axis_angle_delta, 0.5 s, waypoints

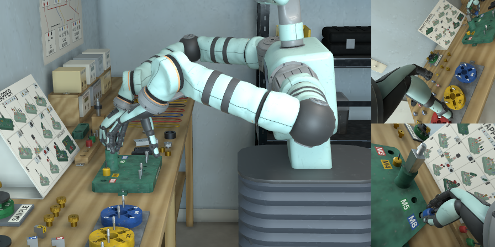R 558 -108 66, -15 -5 -99, 93 34 -16, 15, tips 12 24 105, 20 51 106, 5 52 105. L 402 449 224, 0 0 -100, -94 34 0, 81, tips 13 10 103, 18 -89 104, 3 -90 105. Base. Camera 193 1699 617, 8 -96 -26, -100 -8 -1

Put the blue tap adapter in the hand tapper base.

right position: 0.1 0.2 -1.1; rotation: -0.52 -0.78 0.34 1.5; gripper: 0.0; thumb: 0.2 1.0 -0.3; index: -0.1 -0.6 -0.1; middle: 0.0 -0.4 -0.1
left position: 0.0 0.0 0.0; thumb: 0.0 0.0 0.0
base: 0.0 0.0 0.0
